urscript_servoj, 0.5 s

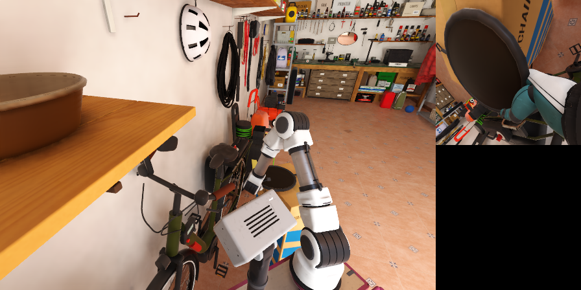R joints 16 39 19 131 -127 59 -36, 823 -255 894, 82 -57 5, -11 -23 -97, 29, tips 15 25 124, 21 69 125, 5 69 125, -11 64 121. Camera 22 412 1666, 79 -39 -48, -45 -89 -1
servoj([0.2791, 0.6832, 0.3307, 2.2900, -2.2116, 1.0253, -0.6370])
rq_move(179)
set_thumb([0.015, 0.025, 0.124])
set_index([0.021, 0.069, 0.125])
set_middle([0.005, 0.069, 0.125])
set_ring([-0.011, 0.064, 0.121])

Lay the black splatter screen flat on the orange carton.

servoj([0.2420, 0.6988, 0.3385, 2.2562, -2.1530, 1.0418, -0.6514])
set_index([0.021, 0.068, 0.125])
set_middle([0.004, 0.069, 0.125])
set_ring([-0.012, 0.068, 0.121])
